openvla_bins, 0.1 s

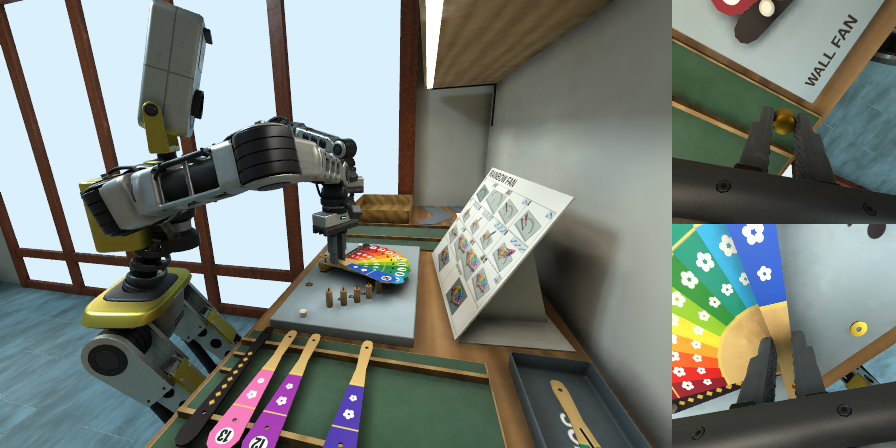R 4 83 774, 4 96 27, -72 22 -66, 15. L 34 -31 1010, 4 96 27, -100 4 0, 20. Base. Camera 1186, -4 -96 -27

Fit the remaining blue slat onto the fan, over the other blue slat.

128 130 129 128 128 128 1 128 128 128 128 128 128 1 128 128 128
